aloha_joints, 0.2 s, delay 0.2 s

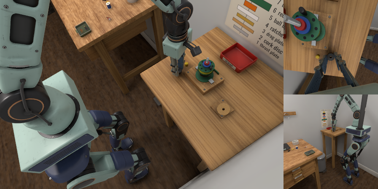R joints -4 38 -5 111 5 32 61, 487 -1 860, -1 -1 -100, -91 -41 1, 28. Torso joints 382. Base. Camera 243 -357 1479, 8 48 -87, 85 -50 -19
[-0.077, 0.661, -0.092, 1.935, 0.095, 0.557, 1.070, 0.21, 0.382, 0.000, 0.000, 0.000]

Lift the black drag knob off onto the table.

[-0.081, 0.696, -0.098, 1.933, 0.114, 0.526, 1.099, 0.12, 0.382, 0.000, 0.000, 0.000]
